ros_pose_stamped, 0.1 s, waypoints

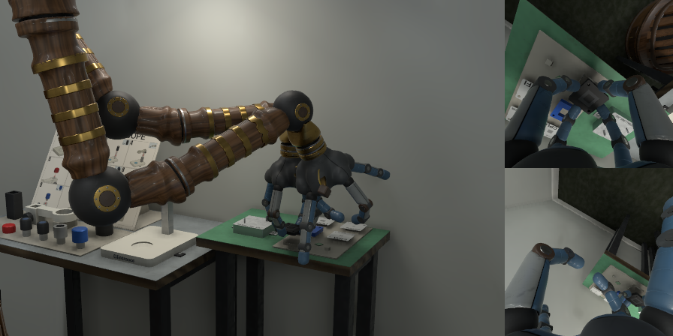R 699 -278 928, 49 -2 -87, -24 96 -16, 30, tips 0 -25 163, 146 0 157, 0 25 163, -146 0 157. L 680 -39 848, 0 0 -100, -87 -49 0, 53, tips 0 36 178, 37 0 178, 0 -36 178, -36 0 178. Base. Camera -47 -1471 1367, 39 89 -23, 92 -40 1
right_pose: {position: {x: 0.6988, y: -0.2781, z: 0.9282}, orientation: {x: -0.137, y: 0.957, z: -0.047, w: 0.250}}
right_gripper: {position: 0.0295}
right_thumb: {thumb_x: 0.0000, thumb_y: -0.0246, thumb_z: 0.1628}
right_index: {index_x: 0.1461, index_y: 0.0000, index_z: 0.1571}
right_middle: {middle_x: 0.0000, middle_y: 0.0245, middle_z: 0.1629}
right_ring: {ring_x: -0.1461, ring_y: 0.0000, ring_z: 0.1571}
left_pose: {position: {x: 0.6799, y: -0.0389, z: 0.8475}, orientation: {x: 0.863, y: -0.505, z: 0.000, w: 0.002}}
left_gripper: {position: 0.0532}
left_thumb: {thumb_x: 0.0000, thumb_y: 0.0364, thumb_z: 0.1783}
left_index: {index_x: 0.0365, index_y: 0.0003, index_z: 0.1783}
left_middle: {middle_x: -0.0002, middle_y: -0.0364, middle_z: 0.1783}
left_ring: {ring_x: -0.0362, ring_y: 0.0003, ring_z: 0.1781}
base: {forward: 0.0000, left: 0.0000, turn_left: 0.000}

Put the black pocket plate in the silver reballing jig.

right_pose: {position: {x: 0.7075, y: -0.2368, z: 0.9066}, orientation: {x: -0.162, y: 0.964, z: -0.038, w: 0.208}}
right_gripper: {position: 0.0292}
right_thumb: {thumb_x: 0.0000, thumb_y: -0.0247, thumb_z: 0.1628}
right_index: {index_x: 0.1466, index_y: 0.0000, index_z: 0.1574}
right_middle: {middle_x: 0.0000, middle_y: 0.0247, middle_z: 0.1629}
right_ring: {ring_x: -0.1466, ring_y: 0.0000, ring_z: 0.1574}
left_pose: {position: {x: 0.6695, y: -0.0027, z: 0.8568}, orientation: {x: 0.748, y: -0.664, z: 0.000, w: 0.001}}
left_gripper: {position: 0.0384}
left_thumb: {thumb_x: 0.0000, thumb_y: 0.0294, thumb_z: 0.1758}
left_index: {index_x: 0.0255, index_y: 0.0001, index_z: 0.1742}
left_middle: {middle_x: -0.0002, middle_y: -0.0264, middle_z: 0.1743}
left_ring: {ring_x: -0.0271, ring_y: 0.0000, ring_z: 0.1741}
base: {forward: 0.0006, left: 0.0003, turn_left: 0.000}
